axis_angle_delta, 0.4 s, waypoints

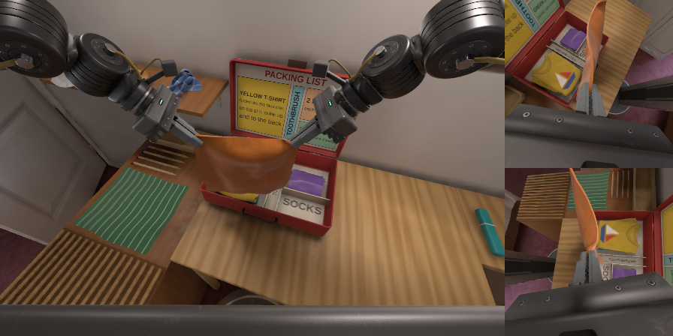R 457 -101 364, 1 61 -79, 100 -3 -2, 3. L 458 129 365, -1 -61 -79, -100 -1 2, 3. Base. Head 0 52. Camera 125 0 686, 62 0 -79, 0 -100 0

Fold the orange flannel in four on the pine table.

right position: 1.2 -1.4 2.0; rotation: -0.02 -0.23 0.97 2.1; gripper: 0.4
left position: 0.9 -1.5 1.9; rotation: -0.33 -0.93 -0.17 1.3; gripper: 0.2
base: 0.0 0.0 0.0
